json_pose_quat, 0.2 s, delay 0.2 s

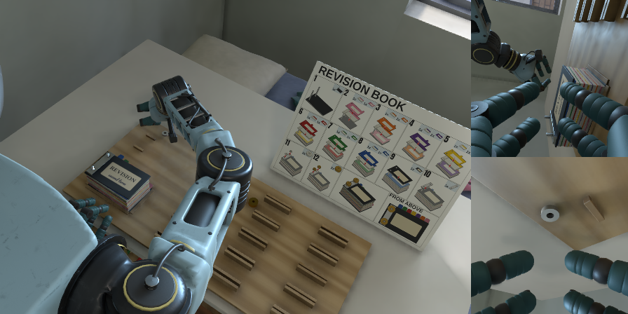R 610 118 57, 38 39 -84, -71 70 0, 21, tips 19 -19 109, 19 19 109, -19 19 109, -19 -19 109. L 266 45 105, 99 -7 -10, -11 -17 -98, 17, tips 19 17 131, 19 -16 131, -19 -16 131, -19 16 131. Base. Camera -67 -373 897, 60 24 -77, 47 -88 9
{"right": {"position": [0.610, 0.118, 0.057], "rotation": [0.264, -0.370, 0.884, 0.110], "gripper": 0.021, "thumb": [0.019, -0.019, 0.109], "index": [0.019, 0.019, 0.109], "middle": [-0.019, 0.019, 0.109], "ring": [-0.019, -0.019, 0.109]}, "left": {"position": [0.266, 0.045, 0.105], "rotation": [0.413, -0.553, 0.493, -0.530], "gripper": 0.017, "thumb": [0.019, 0.017, 0.131], "index": [0.019, -0.016, 0.131], "middle": [-0.019, -0.016, 0.131], "ring": [-0.019, 0.016, 0.131]}, "base": [0.000, 0.000, 0.000]}

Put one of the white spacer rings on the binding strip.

{"right": {"position": [0.609, 0.119, 0.030], "rotation": [0.264, -0.369, 0.884, 0.110], "gripper": 0.022, "thumb": [0.019, -0.020, 0.109], "index": [0.019, 0.018, 0.109], "middle": [-0.019, 0.018, 0.109]}}
